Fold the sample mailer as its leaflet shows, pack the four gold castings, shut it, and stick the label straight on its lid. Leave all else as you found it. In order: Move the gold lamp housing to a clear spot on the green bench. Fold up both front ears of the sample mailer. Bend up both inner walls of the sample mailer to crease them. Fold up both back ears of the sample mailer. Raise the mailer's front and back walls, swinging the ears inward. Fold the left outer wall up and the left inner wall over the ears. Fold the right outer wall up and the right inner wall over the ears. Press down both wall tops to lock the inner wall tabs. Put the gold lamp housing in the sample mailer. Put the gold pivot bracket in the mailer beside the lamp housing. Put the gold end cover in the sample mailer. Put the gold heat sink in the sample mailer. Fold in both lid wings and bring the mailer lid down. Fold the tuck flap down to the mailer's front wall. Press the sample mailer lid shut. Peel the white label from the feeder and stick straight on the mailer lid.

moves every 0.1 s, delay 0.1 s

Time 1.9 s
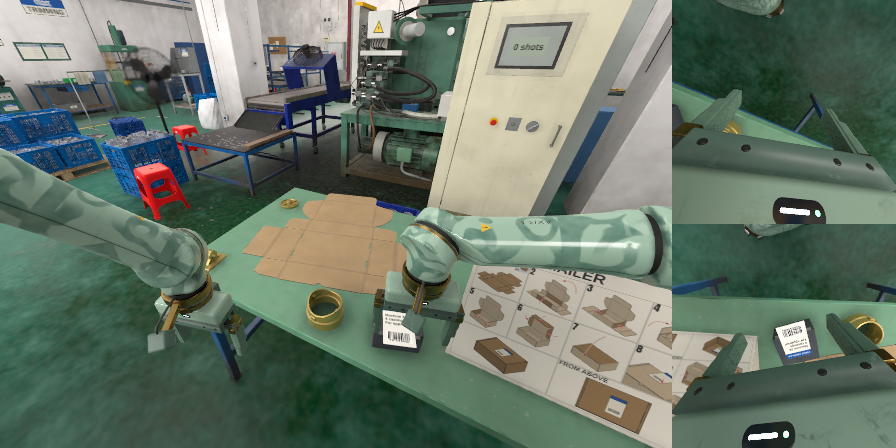C533 R537610324500600501402500521110e596536287 L443617323499600500402499520110e401509298 E512533

hold
E491502
E467507
E434515
E401522
E376528
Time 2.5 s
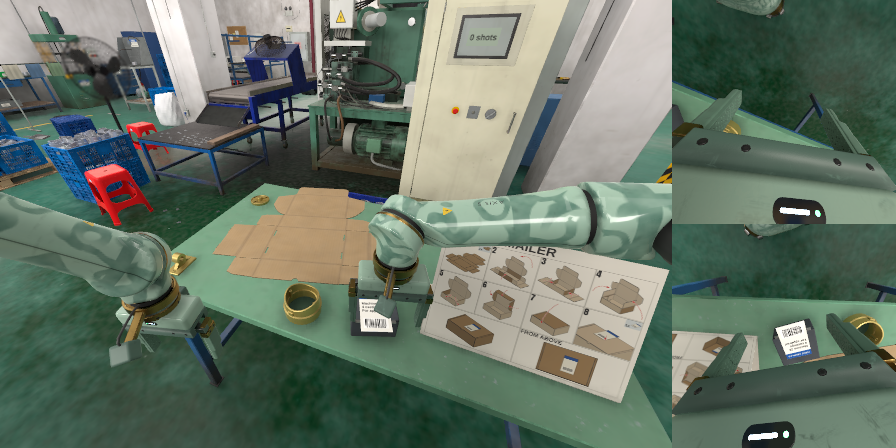C536 R521609329500600501400500504110e585535302 L428617312499600500400499504110e391509280 E503536

E364530
E367530
E385526
E415519
E450511
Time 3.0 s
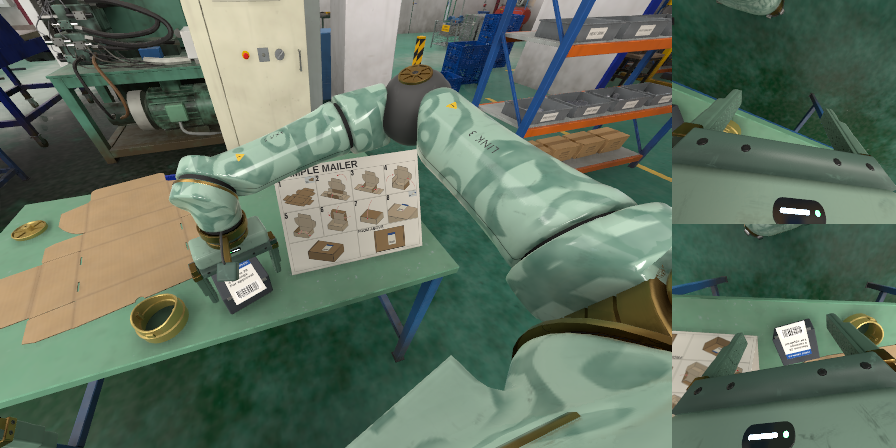C544 R455606320499600500419500441110e522532339 L393614249499600500420499441110e384506201 E464544

hold
hold
hold
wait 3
E504501
E522504
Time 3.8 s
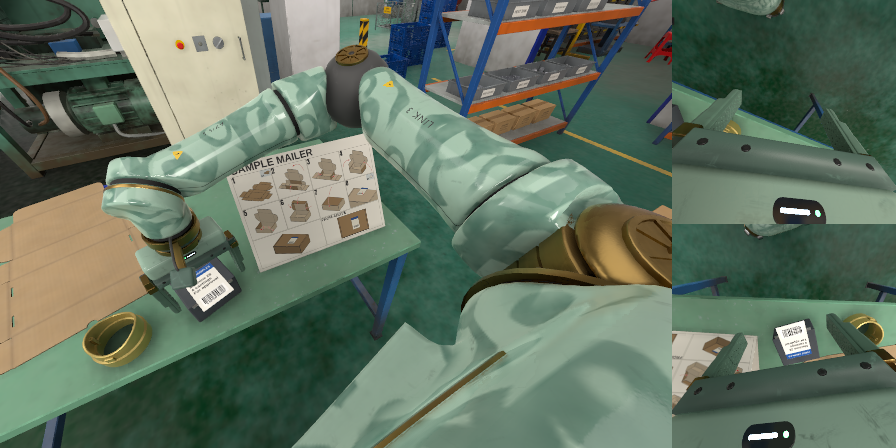C546 R445606314499600500427500432110e509531341 L392613236499600499428499431110e389505187 E457546

E552508
E587514
E616518
E633521
E635521
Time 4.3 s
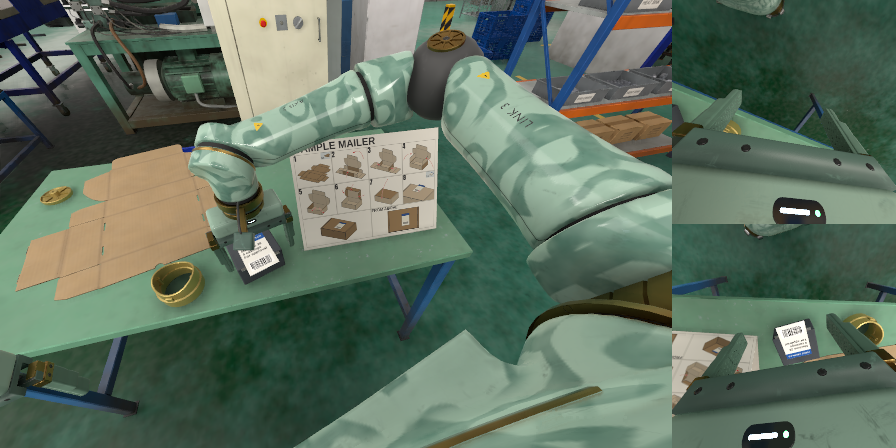C549 R472605328499600500410500457110e542531335 L399613270499600500410499456110e381505224 E475549

E623519
E597515
E560510
hold
hold
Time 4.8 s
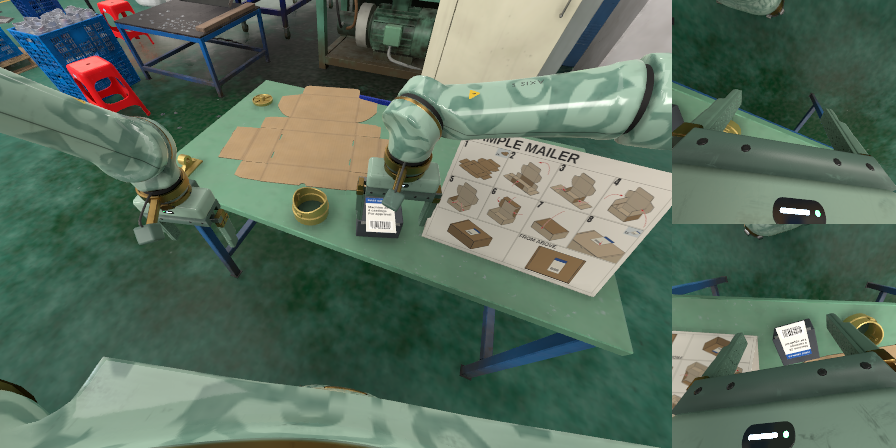C554 R532603329500600501401500516110e593529295 L438611323499600500401499515110e397503296 E509554

hold
hold
hold
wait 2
B502504499
B505512497
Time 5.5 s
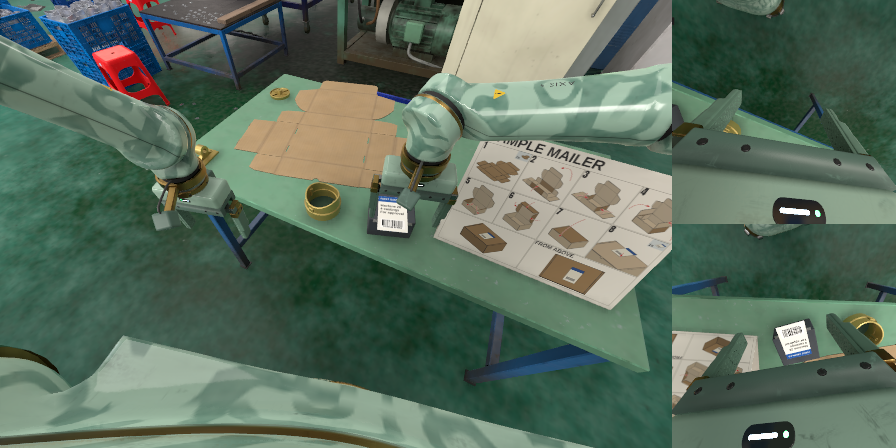C554 R535603328500600501402500519110e595529292 L442611326499600500402499519110e400503300 E511554

B508520495
R497500501 B512529493
B516537491
L499500500 B519544489
B521551488
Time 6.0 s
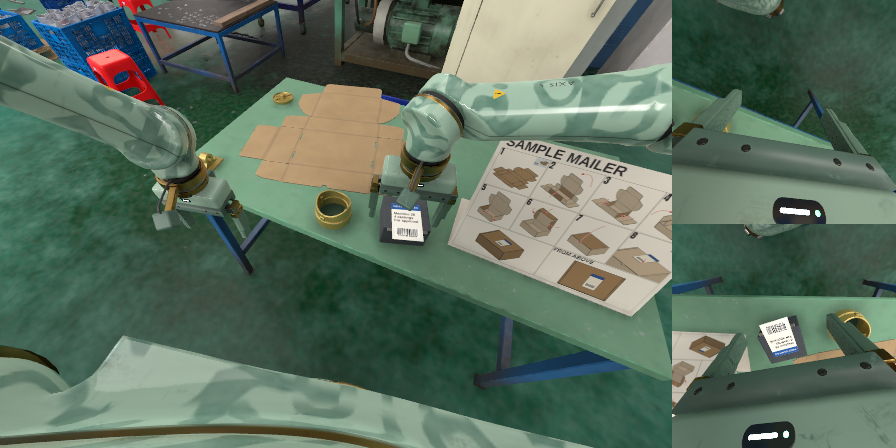C554 R535603328500600501402499519110e597529291 L442611326499600500402499519110e401503298 E511554

B523556486
B525559485
B527562485
B527564484
B527564484
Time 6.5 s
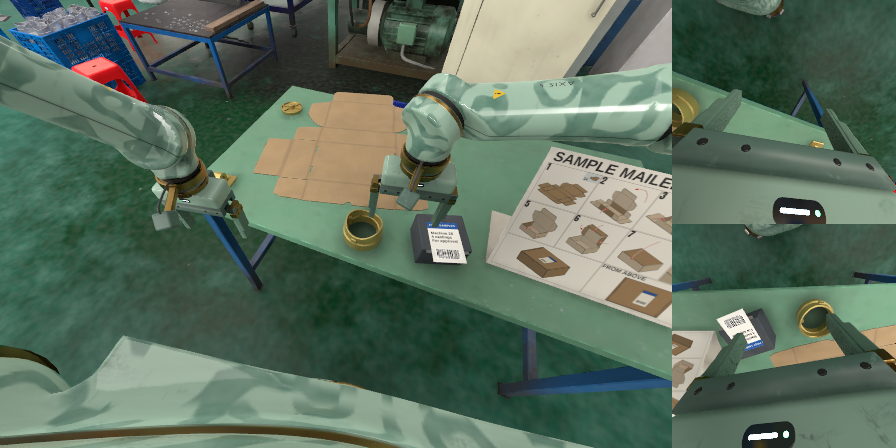C554 R535603328500600501402500519110e597529290 L442611326499600500402499519110e402503297 E511554

B526562485
B525559486
B523555487
B521550488
B519544489
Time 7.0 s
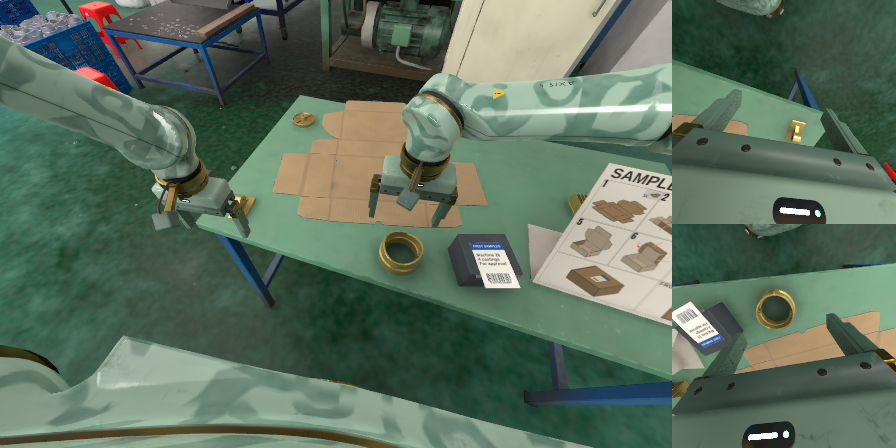C555 R535603328500600501402500519110e597529290 L442611326499600500402499519110e402503297 E511554

B516537491
B512528493
B508519495
B504511497
hold
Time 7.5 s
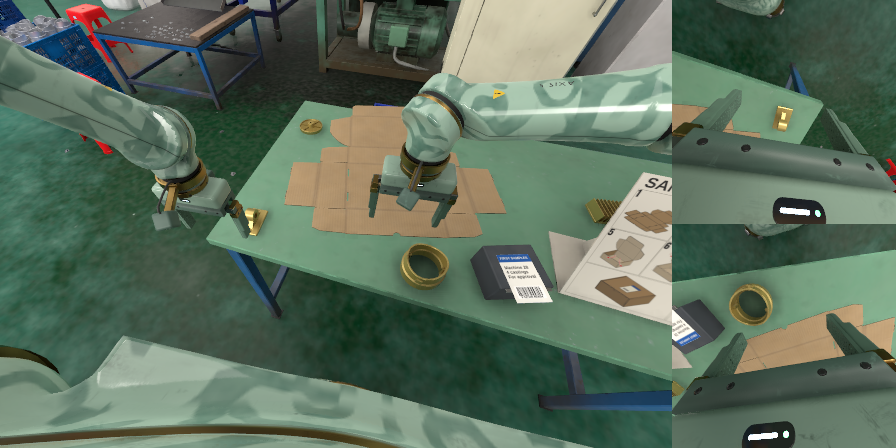C555 R536603328500600500402500519110e596529291 L442611326499600500402499519110e401503299 E511554

hold
hold
hold
hold
hold
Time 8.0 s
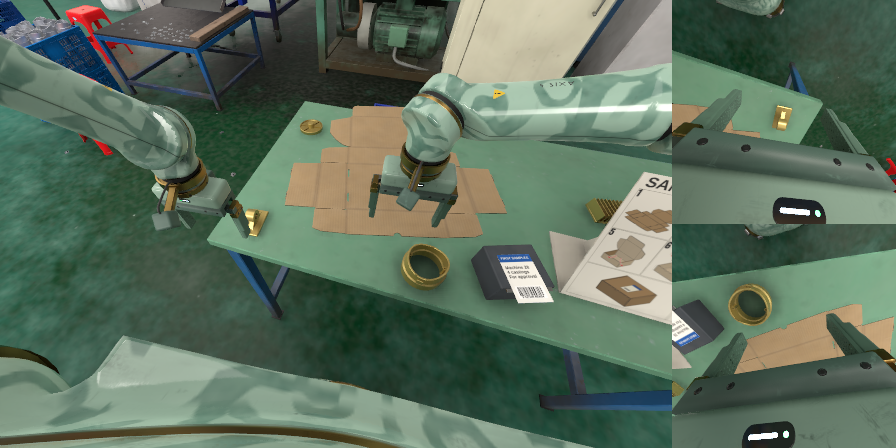C555 R535603328500600501402500519110e595529292 L442611326499600500402499519110e400503300 E511554

hold
hold
R498500499500500501500
R494501496499500503500
R488502493497501506500e501504500
R482502489495502510500e501504500
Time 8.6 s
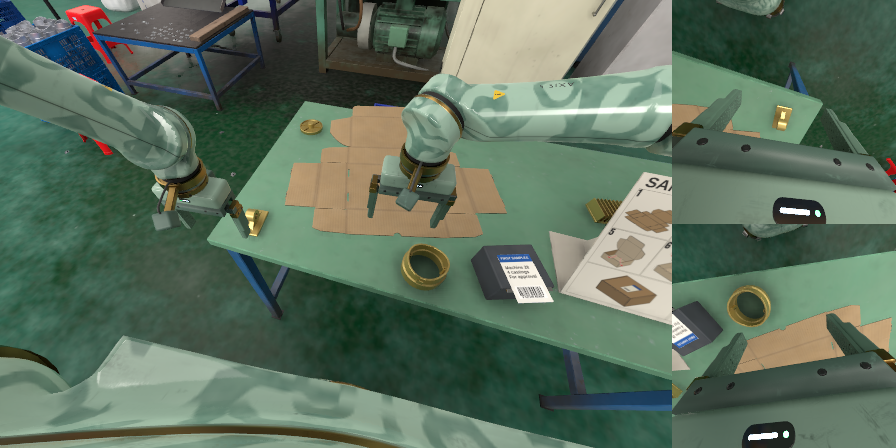C554 R534603327498600500402498519110e595530292 L442611326499600500402499519110e400503300 E511554

R476502486494502513500e502508500
R470500483493503516500e505513499
R464498481491505519500e505515499
R460493480489507523500e506516498
R456487480488509526500e507519497
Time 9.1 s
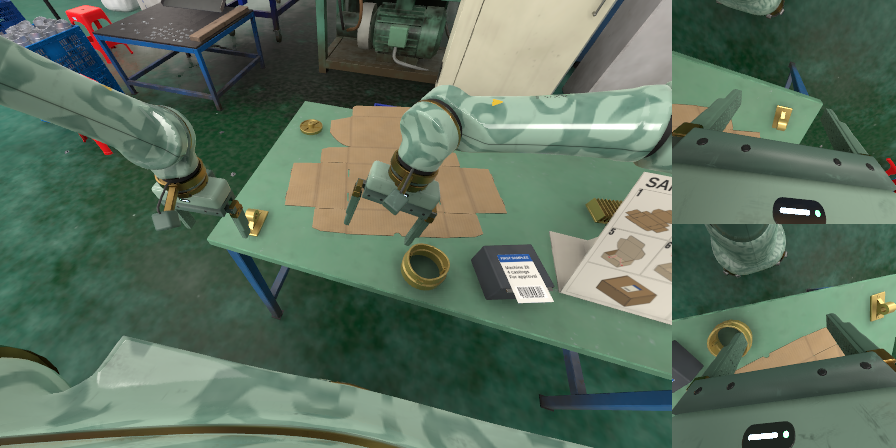C554 R520604320472595489407476526110e596534292 L442611326499600500402499519110e400503300 E511554

R454481481486512528500e506521497
R454474484484514529500e508523495
R456466490482517530500e508525494
R460460497480521531500e508526493
R467456506477524532500e509528491
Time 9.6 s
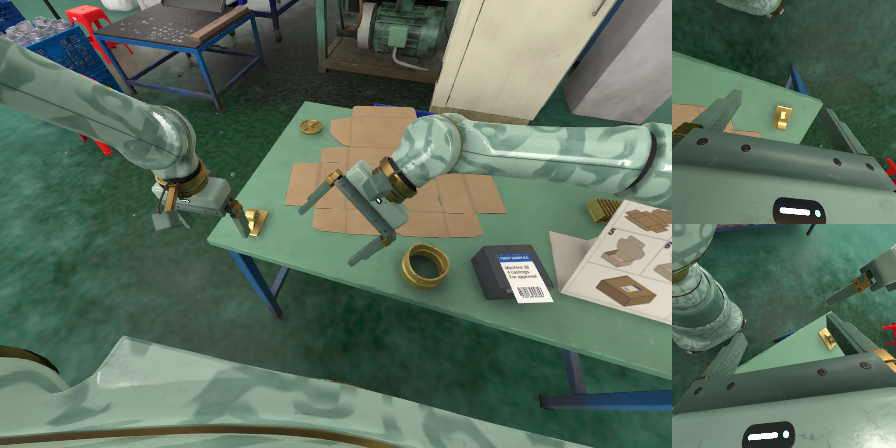C554 R496593311427565479437446556110e599545290 L442611326499600500402499519110e400503300 E511554

R476455516474526531500e509529489
R487457527472529529500e508530488
R498462536471531527500e509529486
R508469545476532524500e508526487
R518476550480534520500
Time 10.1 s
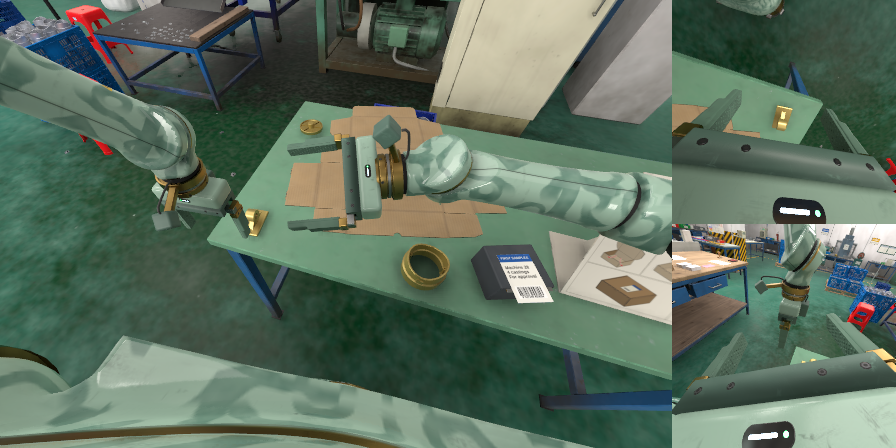C554 R486571322401512507503467594110e604559285 L442611326499600500402499519110e400503300 E511554

R528487550481535515500
R536499547480534511500e507518486
R542511542478533508500e505520486
R545524533475531504500e505519486
R547533523474529501500e505517487
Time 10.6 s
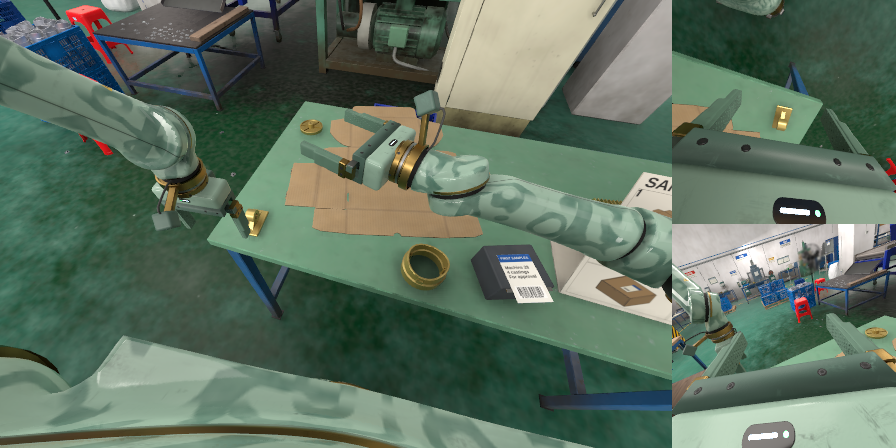C554 R501566347422502562562509578110e607568278 L442611326499600500402499519110e400503300 E511554

R547540513475527498500e505515487
R545543503475523495500e504513487
R543543493475520492500e504511488
R541542485476517490500e504510488
R538539479477513489500e504510489
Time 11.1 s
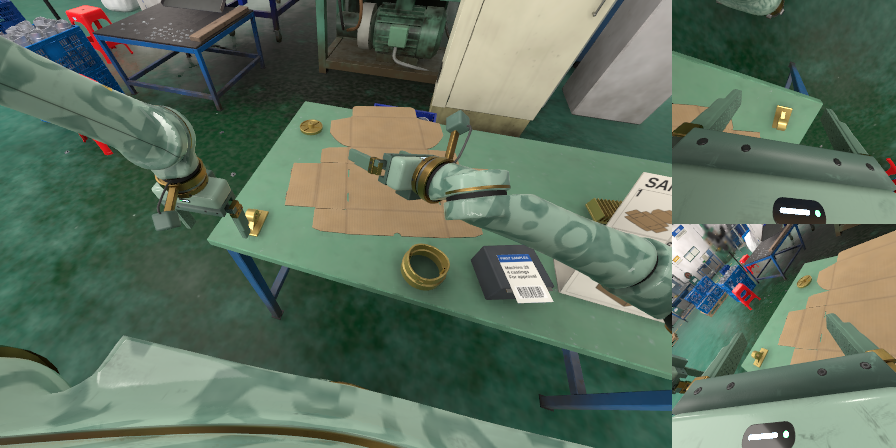C554 R526587353458539582590531532110e610575271 L442611326499600500402499519110e400503300 E511554

R535535475478510489500e504508490
R531531472480508489500e503507491
R528527471482505488500e502506491
R525522471483503489500e502506492
R523518473485502490500e502505493
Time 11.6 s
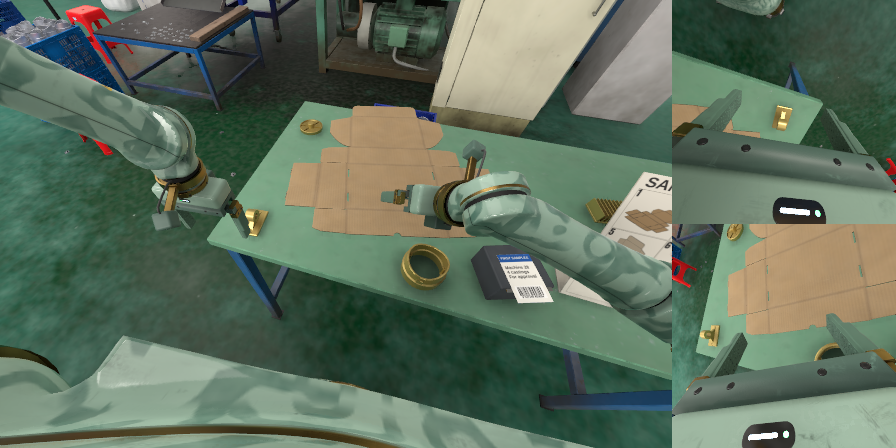C554 R544605339482574565598519505110e613580265 L442611326499600500402499519110e400503300 E511554

R520514475487501491500e502504494
R517510478489500492500e501503495
R514508481491499493500e501503496
R511506485493499494500e501502497
R509504489495499495500e500501498
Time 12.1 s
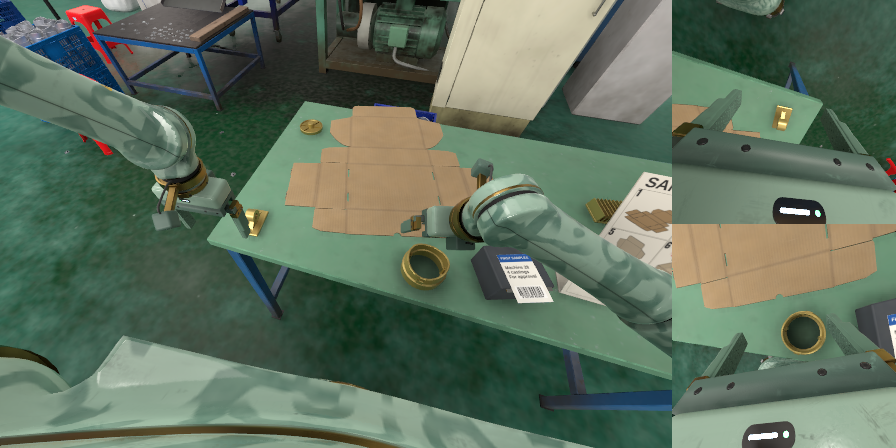C554 R554612327495588547600505501110e614582261 L442611326499600500402499519110e400503300 E511554

R506502493496499497500e500501499
hold
R501500499
hold
hold
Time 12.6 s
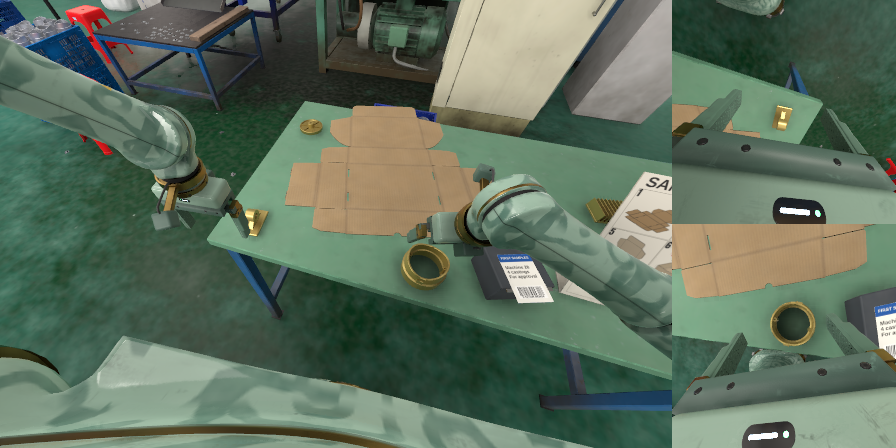C554 R556614323499591542600500502110e614582260 L442611326499600500402499519110e400503299 E511554

hold
L498499500500499500500
L493497501501497501500
L485495503501495502500e489499491
L477493503501492502500e482501485
L470491503502489502500e477502479
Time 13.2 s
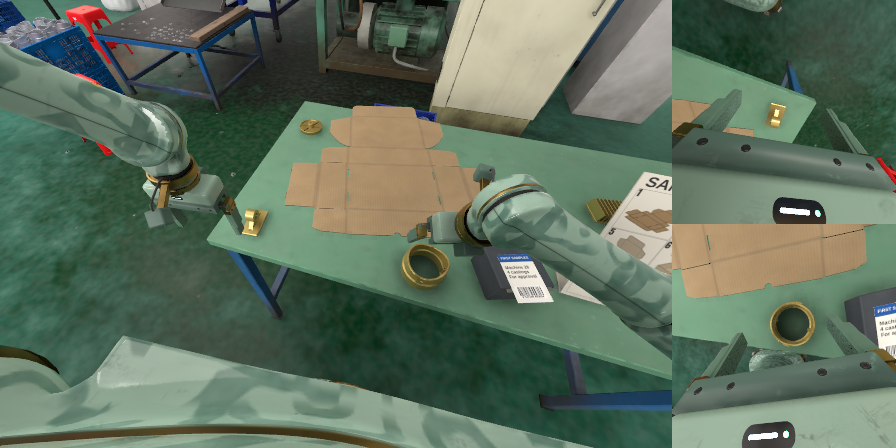C554 R556614323499591542600500502110e614582260 L437609326498600501401497513110e397503298 E511554

L465491500502487502500e473505474
L462492497501485502500e470509471
L463494493500484501500e469514468
L466498489499483500500e469522467
L472504486497483499500e470530468
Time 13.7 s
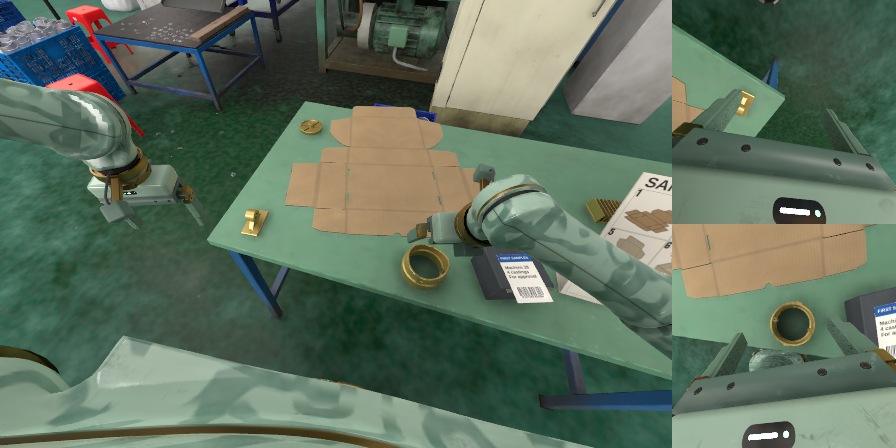C554 R556614323499591542600500502110e614582260 L418605325496600502401496487110e382507283 E511554

L480510483496485497500e474539472
L491515482495488496500e477547475
L504518483494491495500e482554481
L517520486494495494500e491558491
L529520491494500493500e498562499
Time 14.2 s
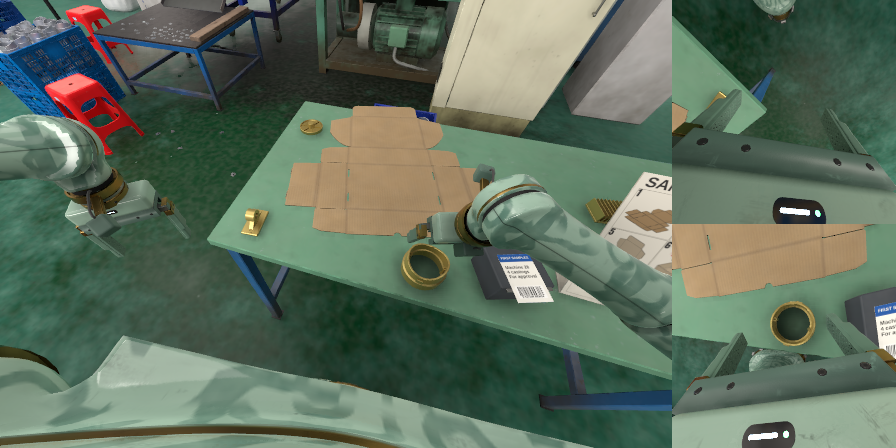C554 R556614323499591542600500502110e614583261 L414613316505600493406502465110e369529268 E511554

L538517495495504494500e506563509
L545513500496508495500e514557519
L549508504498511496500e521548527
L551503506500513498500e526540533
L550497509503515500500e530531536
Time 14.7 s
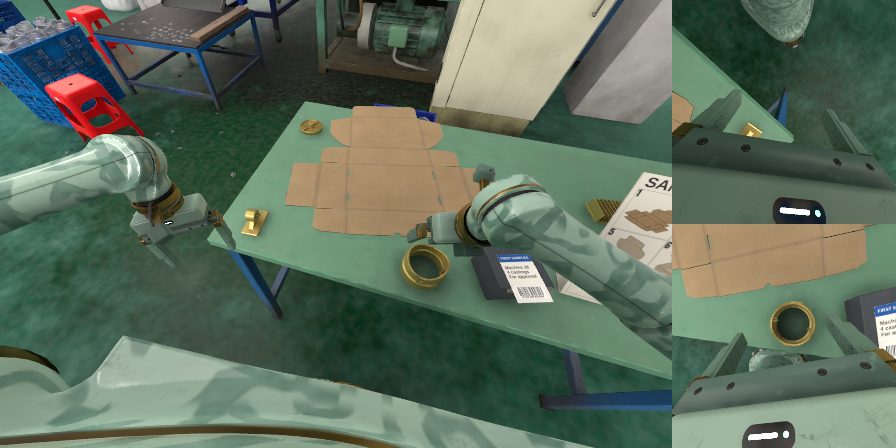C554 R556614323499591542600500502110e614583260 L436620315513598484403509476110e374560275 E511554

L547493511505516501500e533523537
L543490511506516502500e533515535
L539488510507515503500e532508533
L534487510508513503500
L528488508507511503500
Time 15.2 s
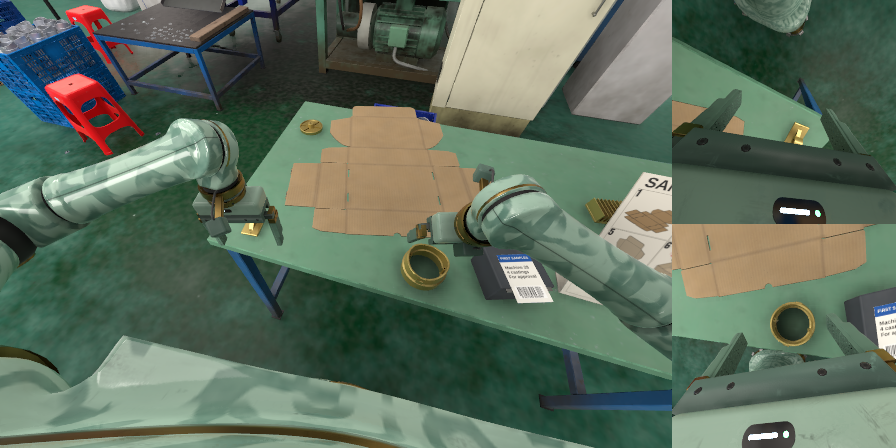C554 R556614323499591542600500502110e614583260 L460616321505600491400505506110e391571294 E511554

L521490506506509503500
L515492505505507502500
L509494503503504501500
L504497501
hold
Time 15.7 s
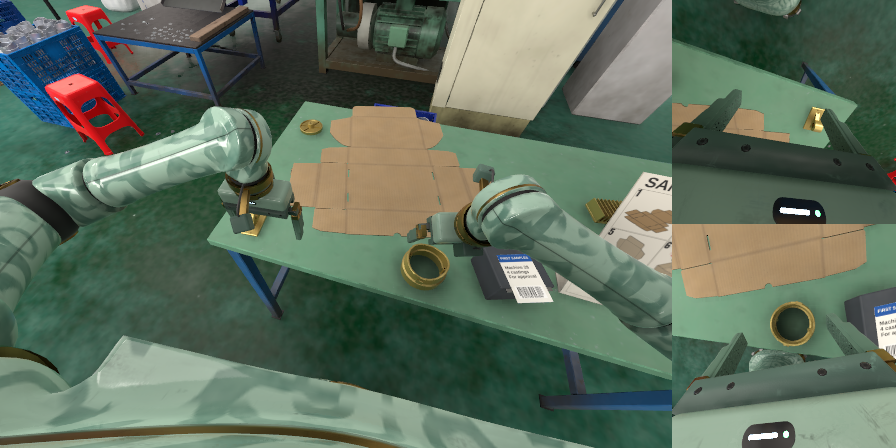C554 R556614323499591542600500502110e614583260 L469612324500600500402500519110e401570304 E511554

hold
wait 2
R502512499500501500500
R504525499
R505531498500501500500
R505531498500502500500
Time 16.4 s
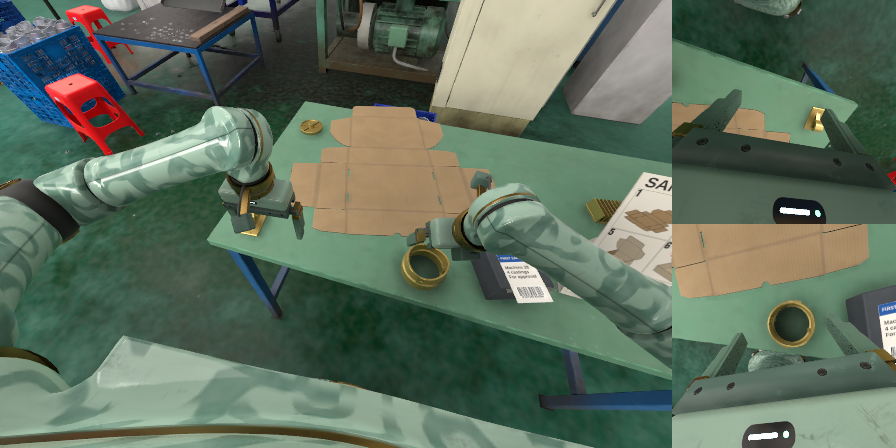C554 R557619323499591542600500501110e614585258 L469612324500600500402500519110e401570304 E511554

R504530498
R504528498501501500500
R503523498
R501517498
R500513499
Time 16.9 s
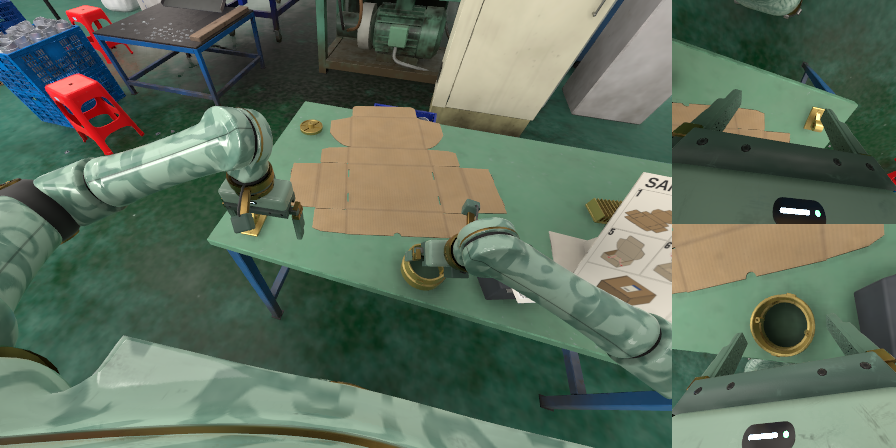C554 R560635323500591542600500499110e613590252 L469612324500600500402500519110e401570304 E511554

R499511500
R499510500
R500510500
R500506499
hold
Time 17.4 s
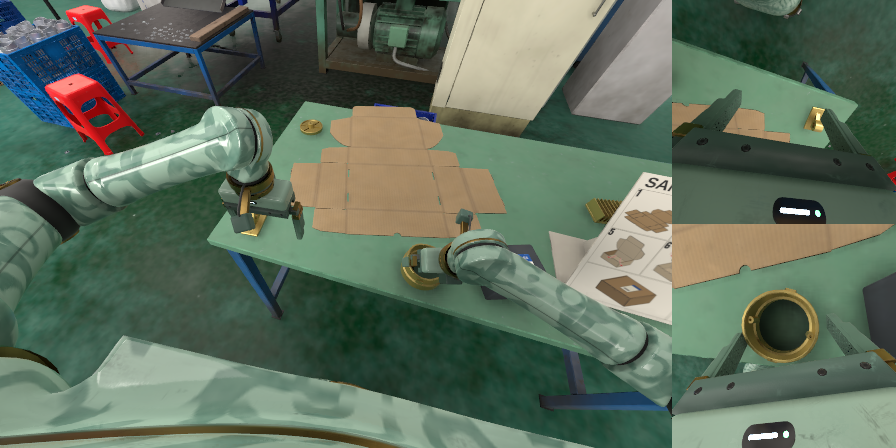C554 R560641323500591542600500499110e612592250 L469612324500600500402500519110e401570304 E511554

hold
R500500500500500499460
R500500500500500500460
R500499500500500500460
R500499500500500500490
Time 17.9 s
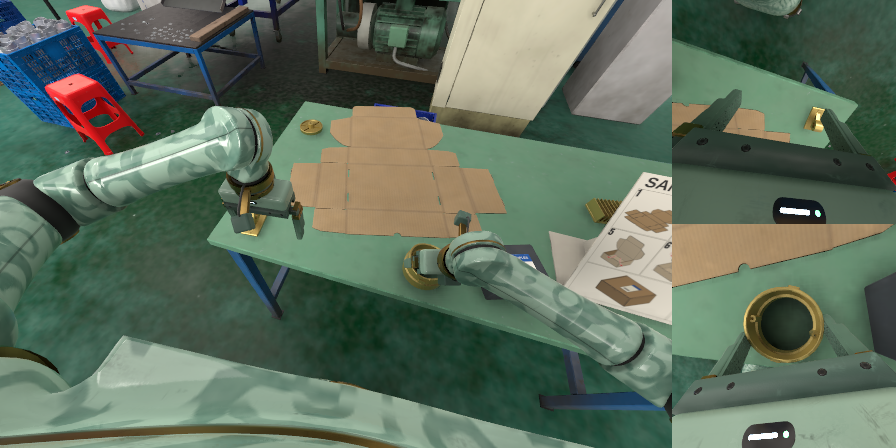C554 R559642323501591543600500499097e612592250 L469612324500600500402500519110e401570304 E511554

R500499500500500500490
R500499499500500500490
hold
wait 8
R500479500
R500460500
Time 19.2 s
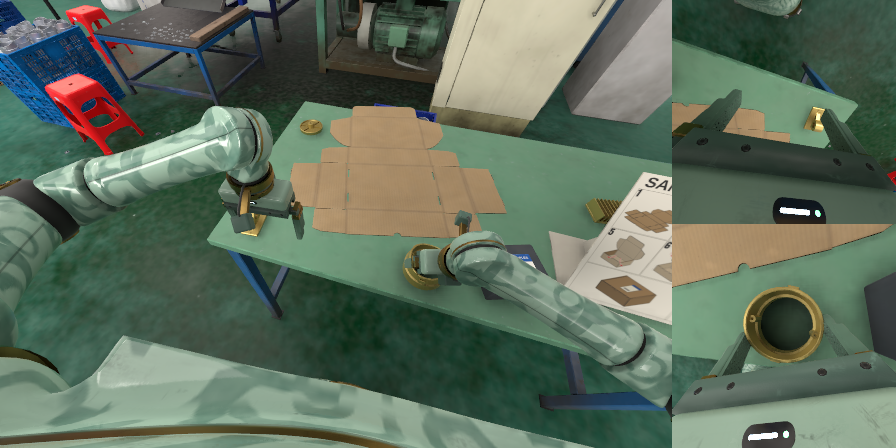C554 R559641322501591542600500499097e612592250 L469612324500600500402500519110e401570304 E511554

R500452500
R500453500500501500500
R502460500500507500500e501489515
R506468500500513500500e499492513
R515479500500516500500
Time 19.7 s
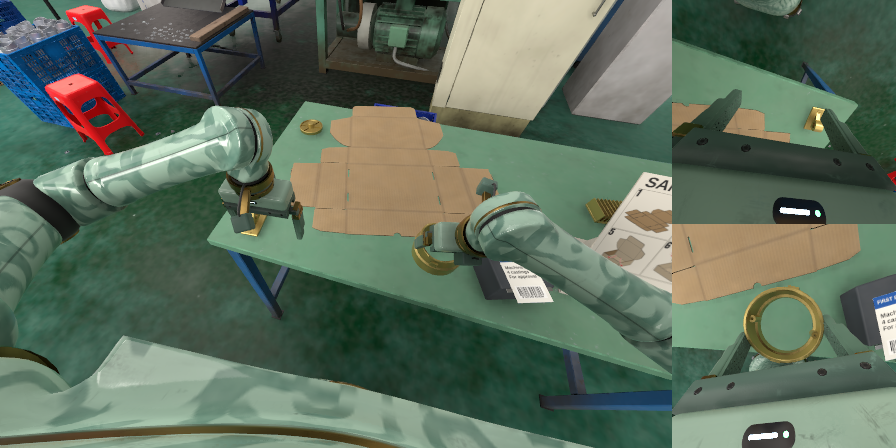C554 R560618322503591542600500492097e615585256 L469612324500600500402500519110e401570304 E511554

R524486500500516500500
R535491498500516499500
R544494498500516499500
R549496498500516500500
R547497497500515500500
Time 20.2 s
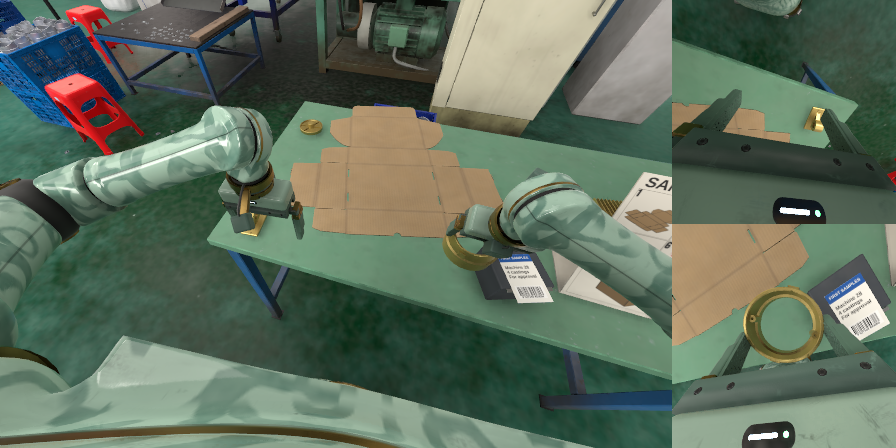C554 R578613322516591539593500463097e621579255 L469612324500600500402500519110e401570304 E511554

R529498498500510500500
R510498499
hold
hold
hold
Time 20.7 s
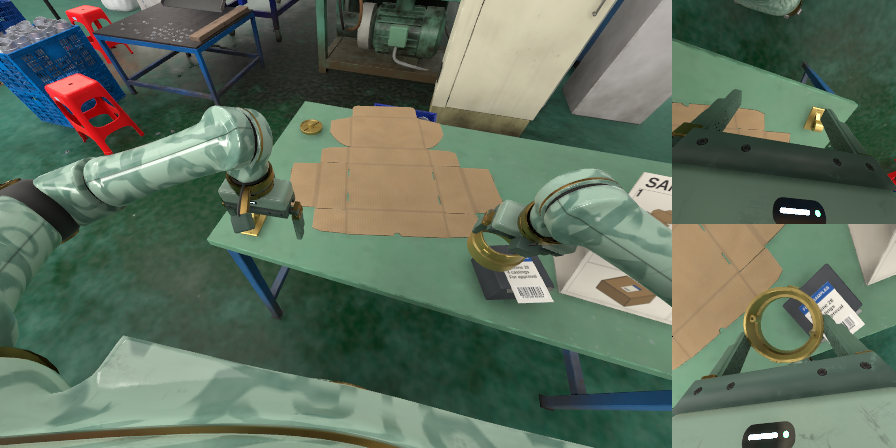C555 R588612321520591537588500452097e626575249 L469612324500600500402500519110e401570304 E511554

B502500500
B504501500
B507501499
B510501499
B514501499
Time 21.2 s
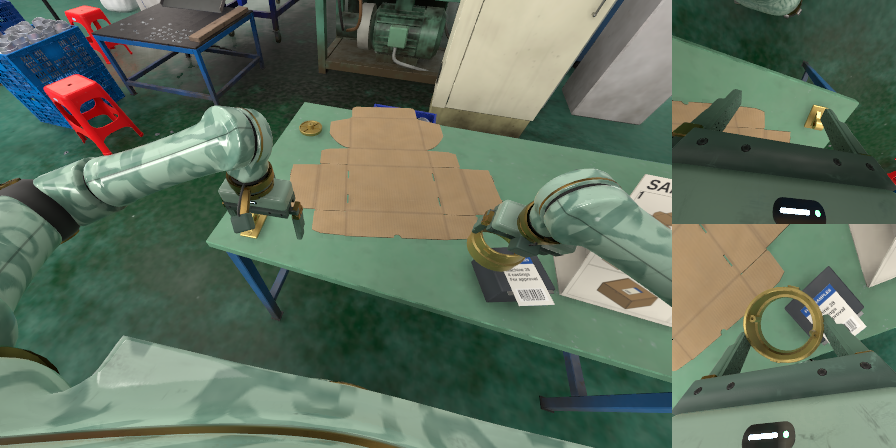C554 R588612321520591537588500452097e626575249 L469612325500600500402500519110e401570304 E511554

B516501499
B518502499
B521502498
B524502498
B525502498
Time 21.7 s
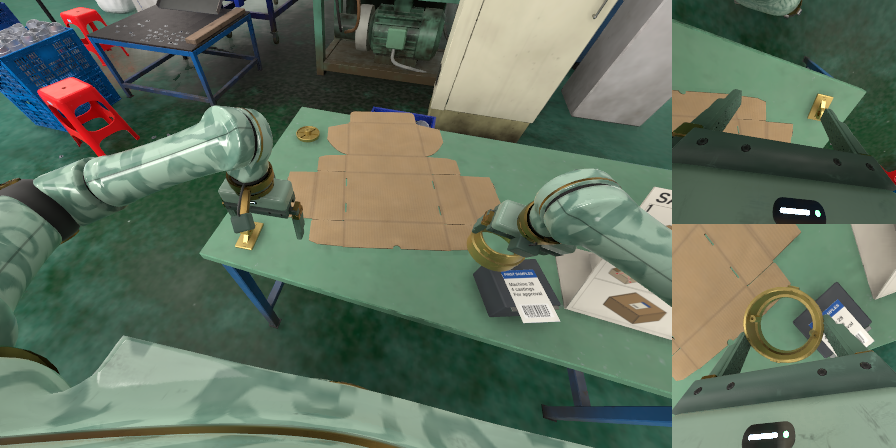C554 R588612321520591537588500452097e626575248 L469611325500600500402500519110e401570303 E511554

B527502498
B528502498
B529502498
B530503497
B530503497
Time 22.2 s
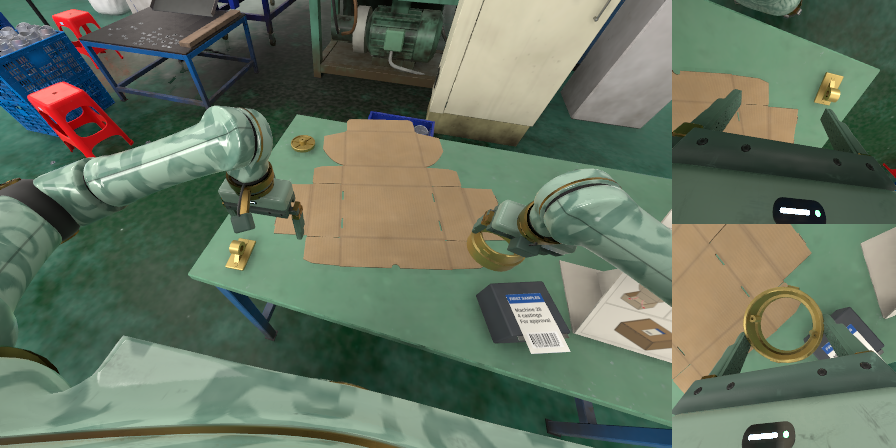C554 R588612321520591537588500452097e625575248 L469611324500600500402500519110e401570302 E511554

B530502498
R500499499 B530502498
B530503497
B529503497
B527502498
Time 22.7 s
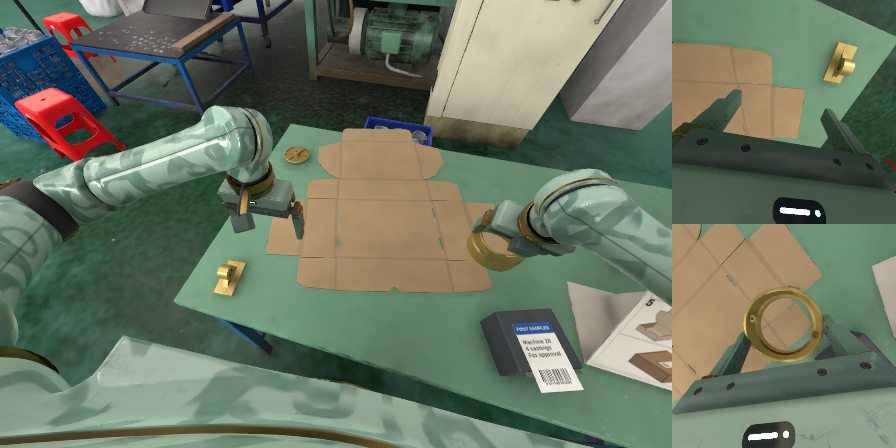C554 R588612321520591537588500452097e625575248 L469612324500600500402500519110e401570302 E511554

B526502498
B524502498
B522502498
B520502499
B517501499
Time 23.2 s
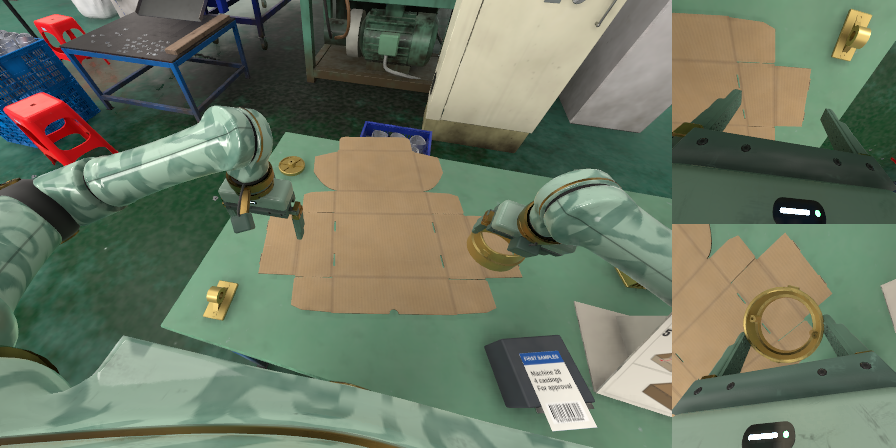C555 R588612321520591537588500452097e625575248 L469612324500600500402500519110e401570303 E511554

B514501499
B512501499
B509501499
B506500500
hold
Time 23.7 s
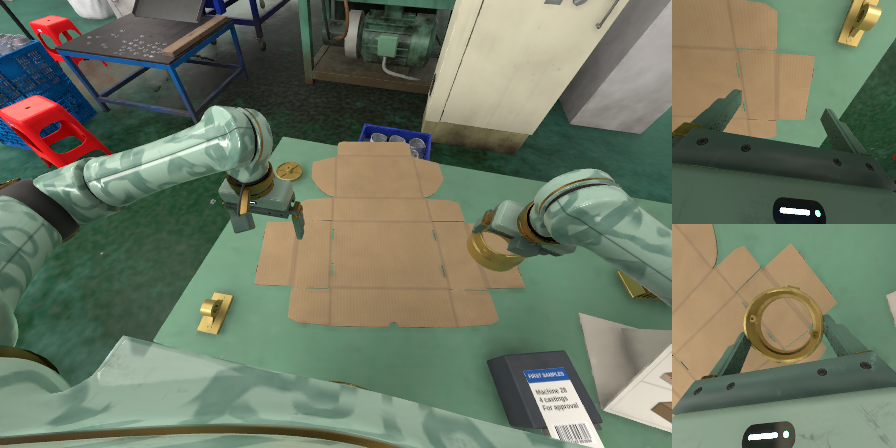C555 R588612321520591537588500452097e626575249 L469612324500600499402500519110e401570303 E511554

hold
hold
hold
hold
hold
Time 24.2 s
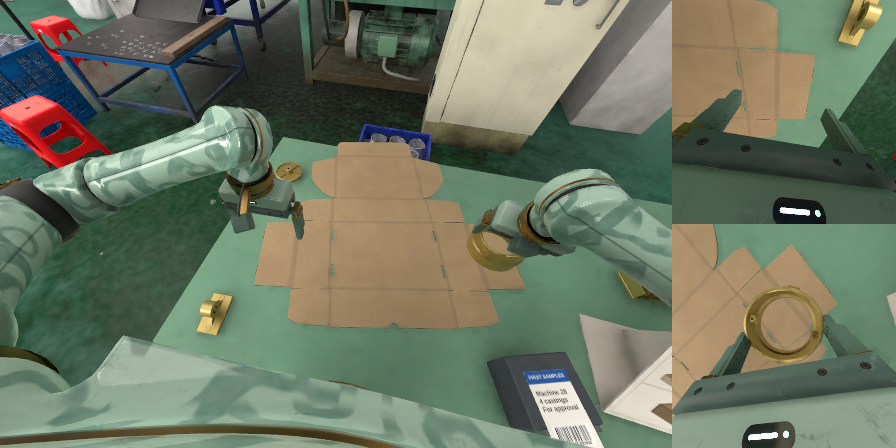C555 R588612321520591537588500452097e626575249 L469612324500600500402500519110e401570304 E511554

hold
R515502511 L499513491500514499484
R531505524 L499527482499528499467
R538506529 L499533479499534499500
R538505529 L499533479499534499484e499529477
R538505528 L499533479499534499500e499528476
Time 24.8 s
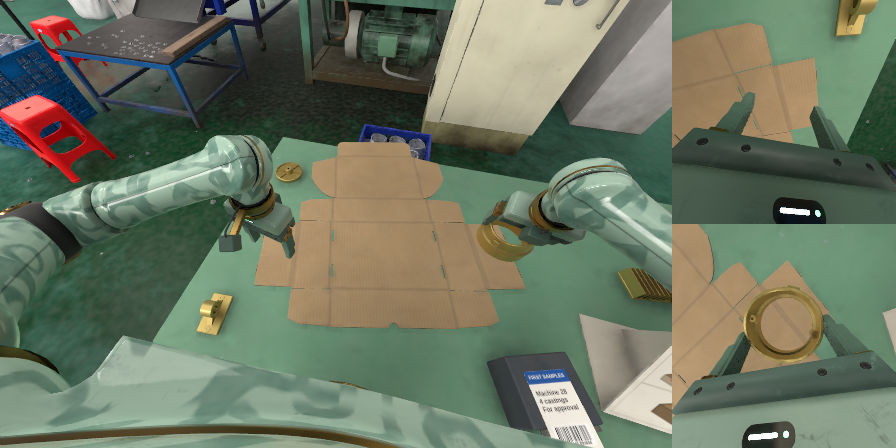C555 R598614329520591536588500453097e626574249 L469621318501600498414502551077e400578298 E511554

R538505528 L498533479499534499484e499525476
R538506529501499499500 L498532479499534499500e499522476
R537506529 L499532479499534499483
R536506527 L499532479499534499500
R534508525 L498530480499532499500
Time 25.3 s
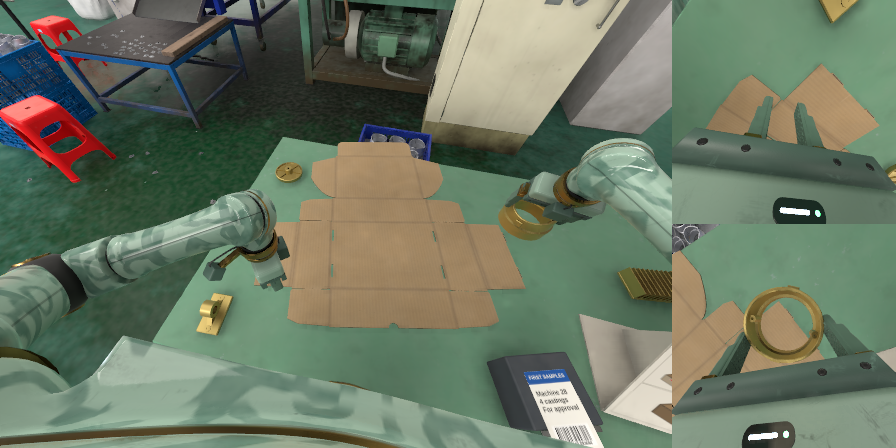C555 R619618345519591537588500453097e623574254 L468639307501600494461506592028e400591285 E511554

R530511523 L499519487499520499500
R526514520
R521519515
R516524512
R513532510 L499499499
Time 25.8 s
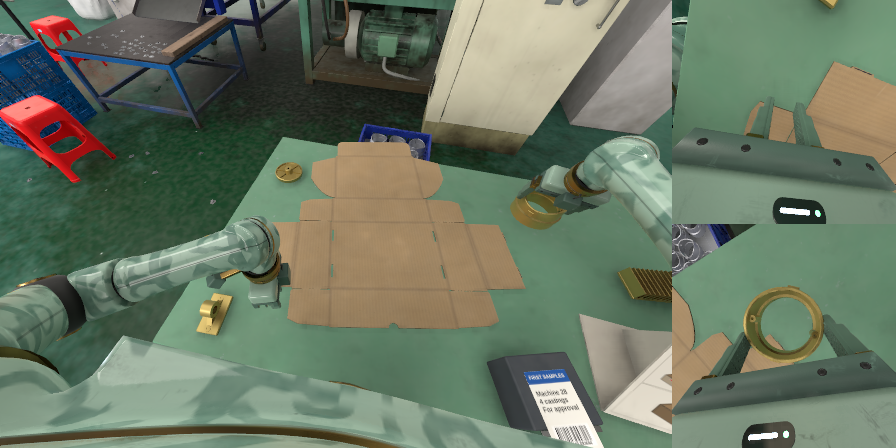C555 R634626356519591537588500453097e617574264 L468647302500600492491508599028e400595280 E511554

R511535508
R506526504
R502514501
R500508500
R500506499
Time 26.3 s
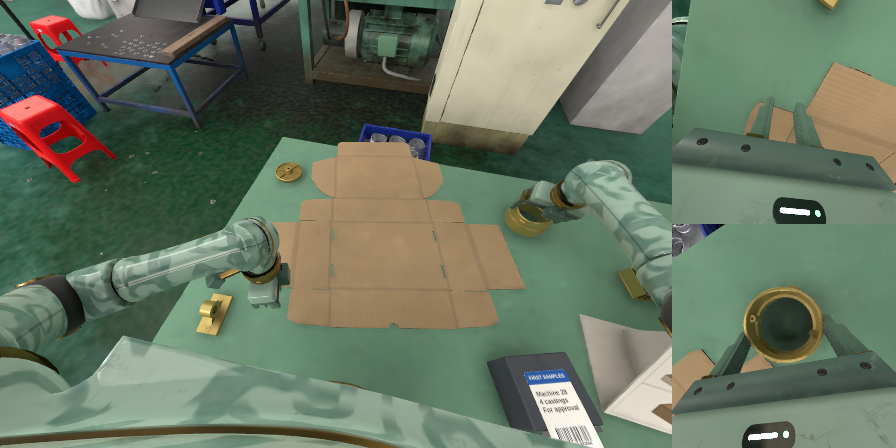C555 R638640360520591537588500453097e610577270 L467647301500600492490508599028e400594280 E511554

L500500500
R499503499500499500500
hold
hold
R500504499499500500513
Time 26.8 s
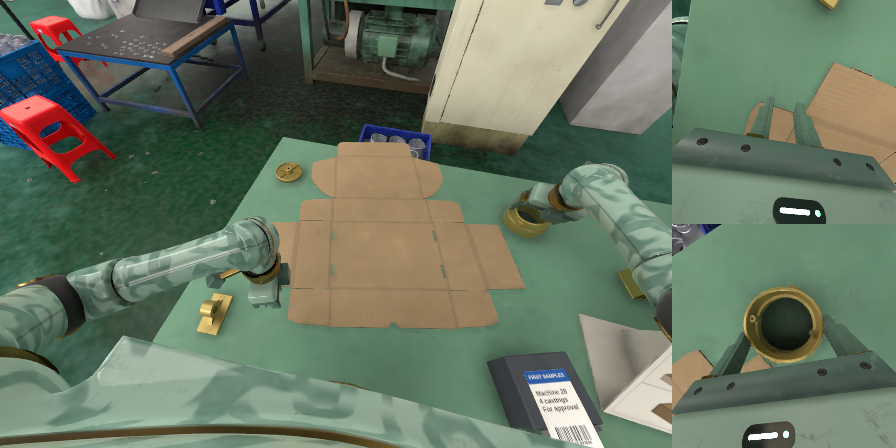C554 R639641360520590538589500454097e610577271 L468647302500600492490508599028e400595280 E511554

hold
hold
hold
R499496499
R499483498
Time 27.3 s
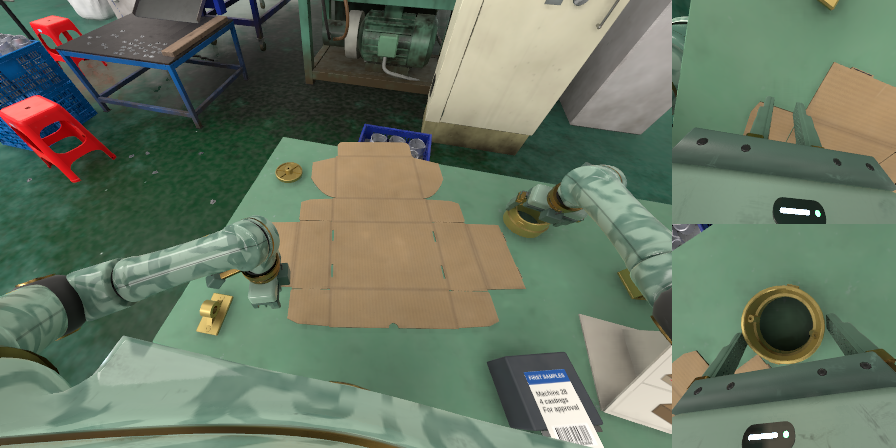C554 R639642360520591537589500454110e609577271 L468647302500600492490508599028e400595280 E511554

R497471495500501501500
R489471485498508503500
R481478475496516505500
R479487466495520506500
R480494460495521507470
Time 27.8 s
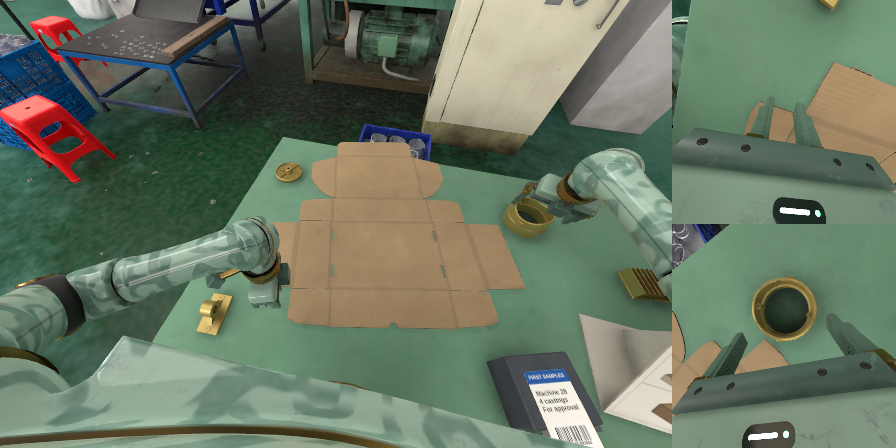C554 R634631354521592533583502444110e616576264 L467647302500600492490508599028e400595280 E511554

R481499455494521507500
R482501451494520507477
R481503449494520507500
R481503448494520507490
R480504448493521507500
